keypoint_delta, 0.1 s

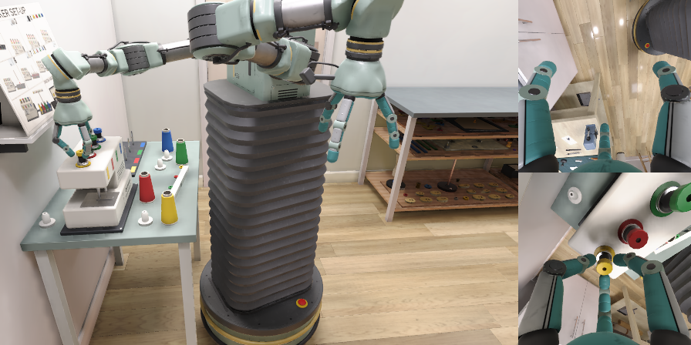R -495 444 958, 0 100 0, 93 0 38, 31, tips 0 -23 146, 20 12 146, -20 12 147. L 178 256 637, 0 100 0, -46 0 89, 142, tips 0 82 147, 71 -41 147, -71 -41 147. Base. Camera 698, 2 46 89, 100 -3 0

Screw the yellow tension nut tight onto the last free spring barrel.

R500500500504500502496500498t500504500i497498500m504498500 L500500500500500500500500500 B500500500
